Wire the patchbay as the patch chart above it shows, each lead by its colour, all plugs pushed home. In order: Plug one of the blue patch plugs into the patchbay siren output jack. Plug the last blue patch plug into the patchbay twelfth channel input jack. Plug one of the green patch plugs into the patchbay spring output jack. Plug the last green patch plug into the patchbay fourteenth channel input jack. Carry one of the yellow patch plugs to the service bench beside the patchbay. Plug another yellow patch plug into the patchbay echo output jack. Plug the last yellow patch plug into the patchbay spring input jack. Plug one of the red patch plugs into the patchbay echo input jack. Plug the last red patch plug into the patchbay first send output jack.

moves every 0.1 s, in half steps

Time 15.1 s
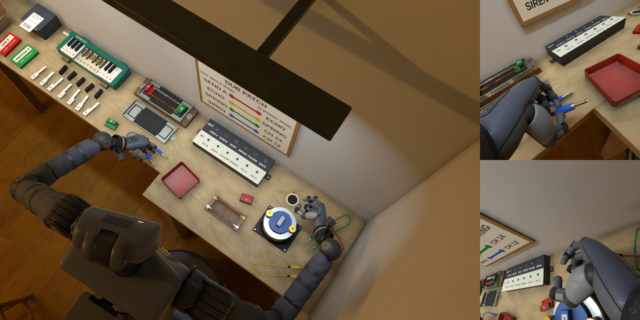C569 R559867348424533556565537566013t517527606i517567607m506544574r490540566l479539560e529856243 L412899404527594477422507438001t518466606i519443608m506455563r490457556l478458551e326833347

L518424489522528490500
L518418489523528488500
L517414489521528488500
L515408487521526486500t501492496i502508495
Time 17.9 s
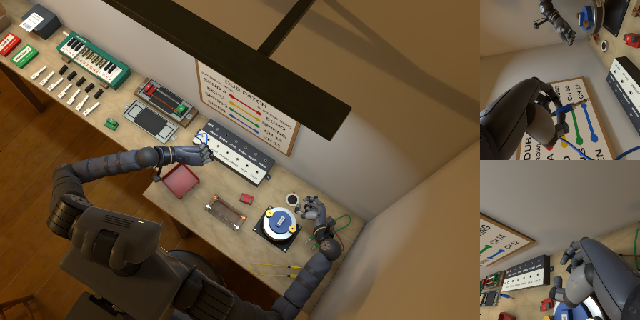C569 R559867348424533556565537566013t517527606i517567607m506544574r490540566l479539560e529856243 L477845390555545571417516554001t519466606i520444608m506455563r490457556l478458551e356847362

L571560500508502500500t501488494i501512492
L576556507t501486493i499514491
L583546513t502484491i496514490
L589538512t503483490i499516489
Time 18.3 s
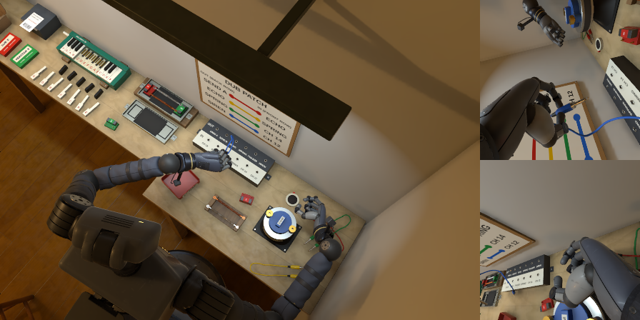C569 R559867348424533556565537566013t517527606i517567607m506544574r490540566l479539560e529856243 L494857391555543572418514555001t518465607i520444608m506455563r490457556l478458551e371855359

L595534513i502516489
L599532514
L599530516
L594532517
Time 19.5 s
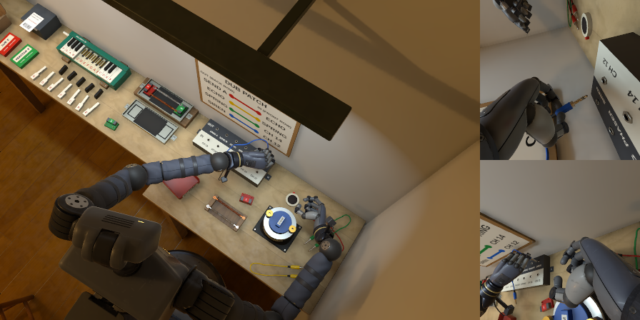C569 R559867348424533556565537566013t517527606i517567607m506544574r490540566l479539560e529856243 L533882403555542572418514555001t518466607i519444608m506455563r490457556l478458551e411848364

hold
L500498498
L500500500
hold
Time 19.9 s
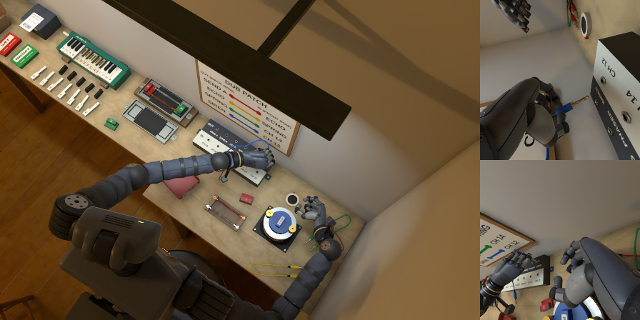C569 R559867348424533556565537566013t517527606i517567607m506544574r490540566l479539560e529856243 L533882403555543572418515555001t519466607i520444609m506455563r490457556l478458551e412848364

L500500500502500500500
L500500500510500500500
L500502498520500500500
L500504498525500499500
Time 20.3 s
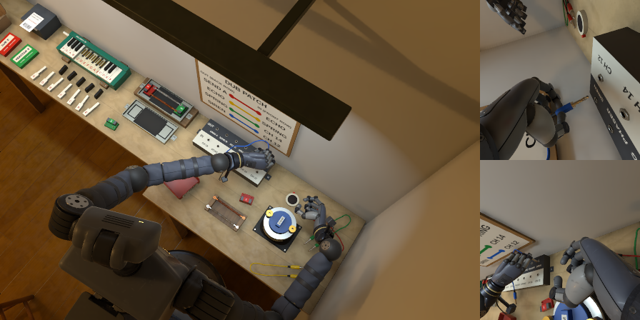C569 R559867348424533556565537566013t517527606i517567607m506544574r490540566l479539560e529856243 L533882403555537575418510556001t519466607i520444609m506455563r490457556l478458551e412850361

L500506498527500499500
L500504498525500499500
L498504500518500500500
L498502500510500500500
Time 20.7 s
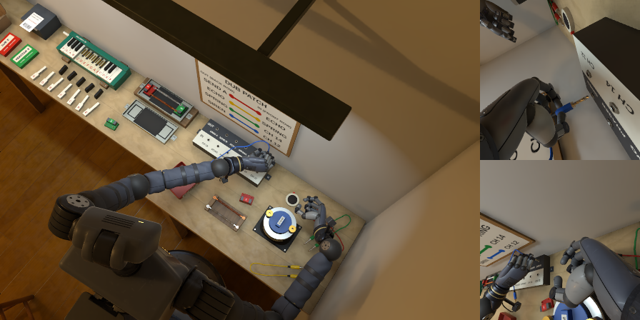C569 R559867348424533556565537566013t517527606i517567607m506544574r490540566l479539560e529856243 L533883403555524580418501557001t519466607i520444609m506455563r490457556l478458551e413853356

hold
hold
L504502503497500495500
L505504505495500493500
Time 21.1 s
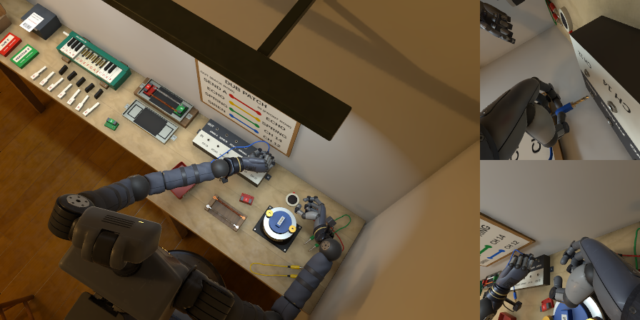C569 R559867348424533556565537566013t517527606i517567607m506544574r490540566l479539560e529856243 L534883403556522580418502557001t519466607i520444609m506455563r490457556l478458551e413854355

L503506505
L500508502
L493508503
L491506504
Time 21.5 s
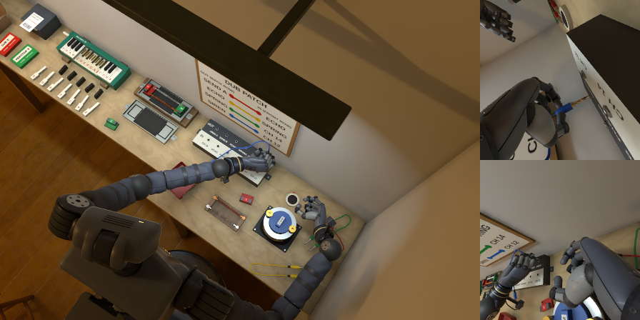C569 R559867348424533556565537566013t517527606i517567607m506544574r490540566l479539560e529856243 L534884404556522580418504557001t519466607i520444609m506455563r490457556l478458551e414853356

L498506498t502491496i501510494
L508506491t501489495i501511493
L506506499t502487494i501513491
L498502512t501492496i499510493
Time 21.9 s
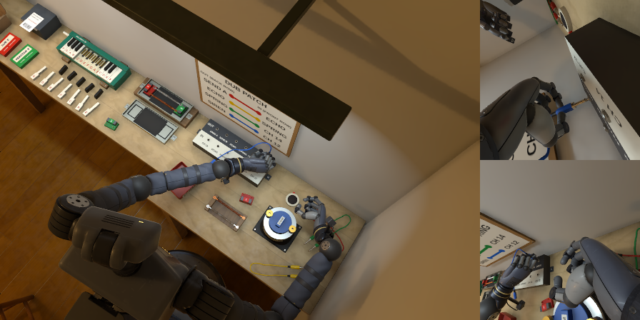C569 R559867348424533556565537566013t517527606i517567607m506544574r490540566l479539560e529856243 L534885404556522580418504557001t519465607i521444609m506455563r490457556l478458551e415853355

L493500503t502493497i499509494
L496500489i501508495
L505502495t502491496i502509494
L511500508t502489495i502510493
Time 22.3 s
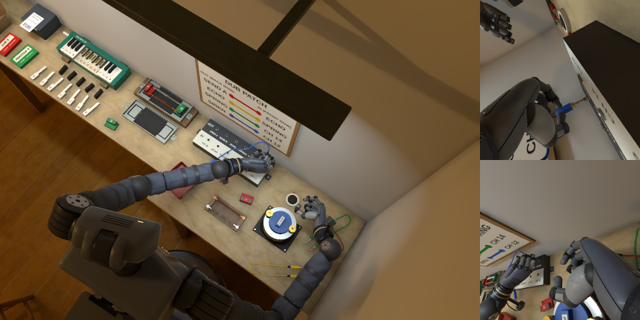C569 R559867348424533556565537566013t517527606i517567607m506544574r490540566l479539560e529856243 L534885403556522580418504557001t519466607i519444608m506455563r490457556l478458551e414853355

L501500506t502488494i502512492
L489500496t502486493i502513491
L497500493t503484492i503514490
L510500500t502483491i503516489
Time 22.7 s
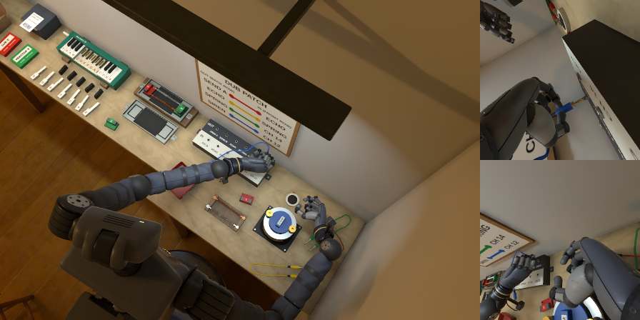C569 R559867348424533556565537566013t517527606i517567607m506544574r490540566l479539560e529856243 L533886404556522580418504557001t519466606i520444608m506455563r490457556l478458551e414853355

L505500505t501488494i501513491
L493500505t502487494
L493502503t502485493i502515489
L500506500t502487494i502514490
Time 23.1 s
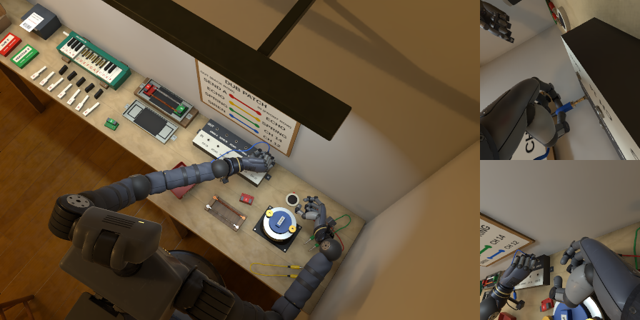C569 R559867348424533556565537566013t517527606i517567607m506544574r490540566l479539560e529856243 L534886404556522580418504557001t520465606i520444609m506455563r490457556l478458551e414853356

L502506498t501489495i501513491
Lt502487494
L502504500t503485492i504515489
L502504500t503484491i504516488
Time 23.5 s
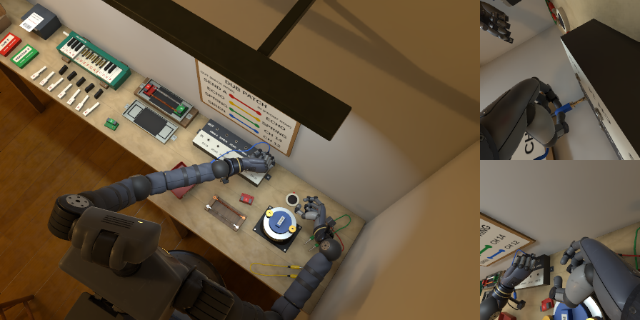C569 R559867348424533556565537566013t517527606i517567607m506544574r490540566l479539560e529856243 L534886404556522580418504557001t518465606i518444609m506455563r490457556l478458551e415853355

L502504500498500500500t503484492
L500504500496500501500t503485493i503515489
L498506498491500506500t503486494i503515490
L499508496488500510500t503487494i503514490
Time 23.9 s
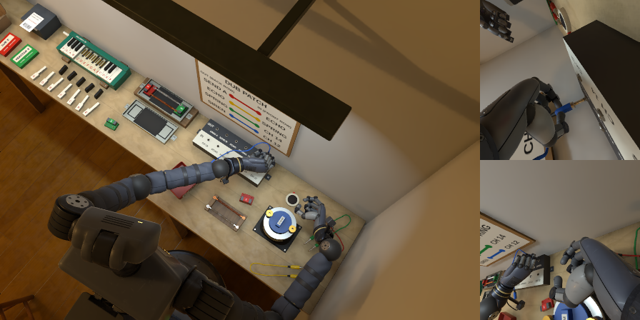C569 R559867348424533556565537566013t517527606i517567607m506544574r490540566l479539560e529856243 L534886404556526579418505557001t518465606i519444609m506455563r490457556l478458551e414852356

L497510495485500511500
L495510495483500511500
L497508495484500509500
L497512495486500509500
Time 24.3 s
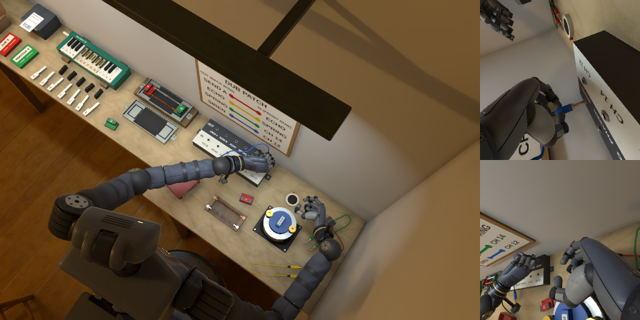C569 R559867348424533556565537566013t517527606i517567607m506544574r490540566l479539560e529856243 L533887403553538576417504556001t518465607i518444609m506455563r490457556l478458551e414850360

L499512494486500509500e502492511
L499510496490500508500
L499512496t503489495i503512492
L498512498498500502500t501495498i501506497
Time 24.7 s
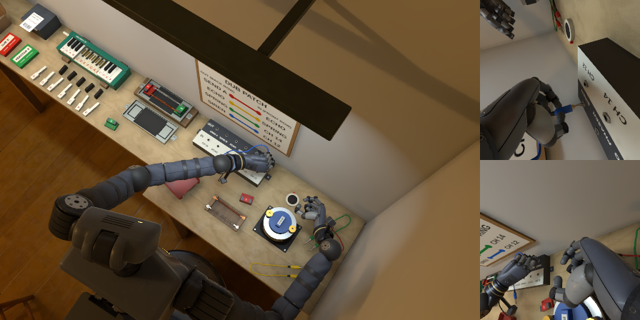C569 R559867348424533556565537566013t517527606i517567607m506544574r490540566l479539560e529856243 L533888402552544573417504556001t518465607i518444609m506455563r490457556l478458551e414849362

Lt500501500i500499500
Lt500502500i500498500
Lt501503500i500497500
Lt501504501i500496500
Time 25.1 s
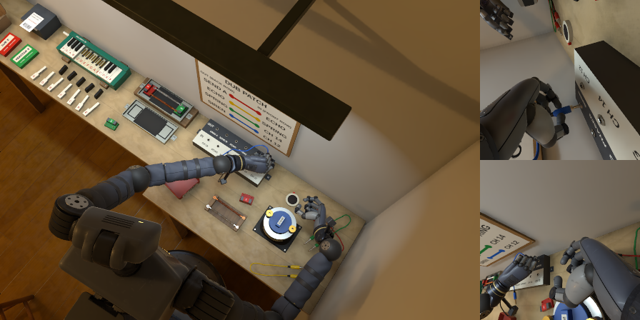C569 R559867348424533556565537566013t517527606i517567607m506544574r490540566l479539560e529856243 L533890402551545573417504556004t518468607i518442609m506455563r490457556l478458551e414849362

Lt500503500i499496500m500500501
Lt499500499i499496499m500501505r500501502l500501501
Lt500499499m500502507r500502506l501502505
L502490502m500501507r500501505l501503505
